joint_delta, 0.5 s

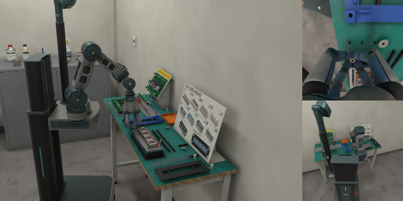R joints 81 -103 13 127 18 38 36, 398 -132 45, 8 -22 -97, 89 -41 17, 9, tips 0 -15 157, 14 0 157, 0 14 157, -14 0 157. Torso joints 537. Base. Camera 448 -1642 792, 4 93 -36, 100 -3 3

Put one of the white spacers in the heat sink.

R517595354458429632053491t500502499i494500497m500496498r505500497
